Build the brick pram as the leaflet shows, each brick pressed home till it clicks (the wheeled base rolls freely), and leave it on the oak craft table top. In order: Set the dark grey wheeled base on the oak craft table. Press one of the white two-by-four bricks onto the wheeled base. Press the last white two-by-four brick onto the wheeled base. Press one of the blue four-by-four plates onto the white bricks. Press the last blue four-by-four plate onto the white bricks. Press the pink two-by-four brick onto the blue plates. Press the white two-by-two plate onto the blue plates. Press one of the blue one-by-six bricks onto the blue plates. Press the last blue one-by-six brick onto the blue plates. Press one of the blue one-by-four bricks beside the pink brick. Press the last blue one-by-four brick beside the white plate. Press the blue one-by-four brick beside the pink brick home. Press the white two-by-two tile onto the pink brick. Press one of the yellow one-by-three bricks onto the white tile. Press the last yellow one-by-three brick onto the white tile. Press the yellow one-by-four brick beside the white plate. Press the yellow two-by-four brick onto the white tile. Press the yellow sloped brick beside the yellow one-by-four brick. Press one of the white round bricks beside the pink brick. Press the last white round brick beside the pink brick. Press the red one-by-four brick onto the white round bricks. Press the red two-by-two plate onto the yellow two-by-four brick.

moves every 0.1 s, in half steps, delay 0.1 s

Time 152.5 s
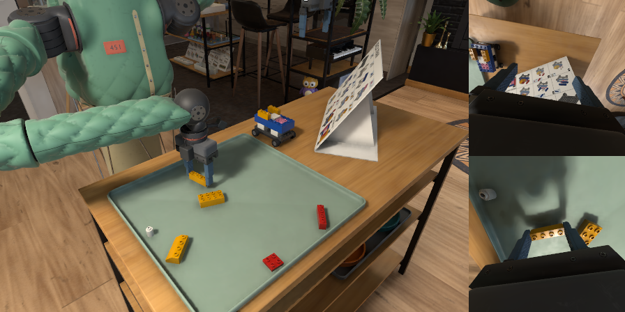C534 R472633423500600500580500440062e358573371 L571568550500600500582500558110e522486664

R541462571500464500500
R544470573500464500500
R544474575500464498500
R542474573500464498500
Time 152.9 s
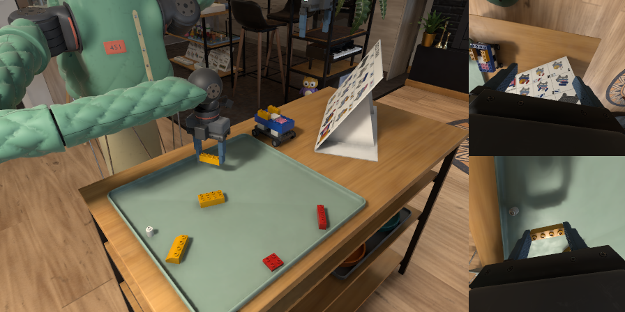C534 R481625437499600500592500461062e373570373 L571568550500600500582500558110e522486664

R542474575500464500500
R542474573500464500500
R542474573500464498500e582486527
R544474575500464498500e585482531
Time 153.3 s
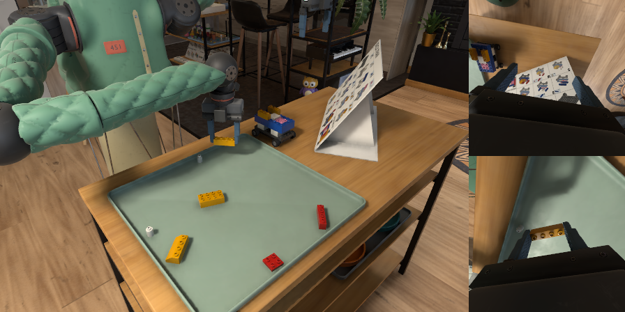C534 R490621452500600500599500487062e390568377 L571568550500600500582500558110e522486664

R542474573500464500500
R542474575502462500500
R542474573500464498500
R544474575500464498500
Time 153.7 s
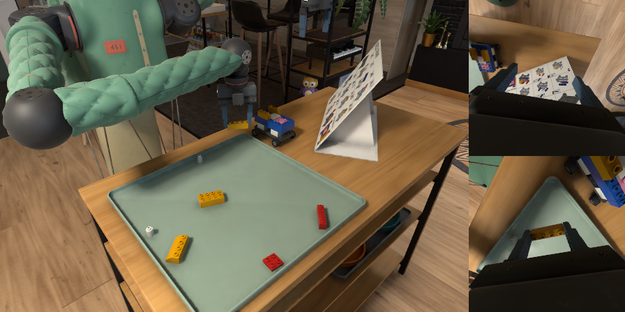C534 R500616468500600500599500514062e407564384 L571568550500600500582500558110e522485664

R544476577500464500500
R544478577500464500500
R542484573500464498500
R542488573500464498500
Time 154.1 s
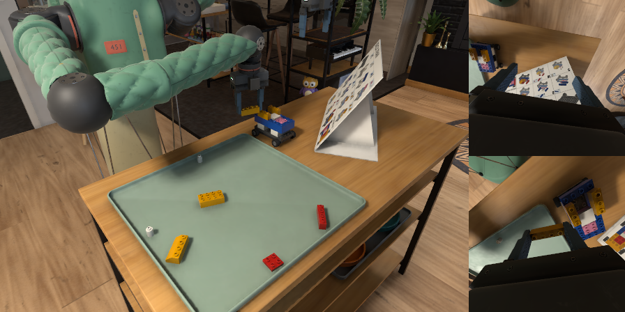C534 R510611484500600500592500540062e423560393 L571568550500600500582500558110e522485664

R537494566500468500500
R532498556500474500500
R520506536500482498500
R508512519500488498500
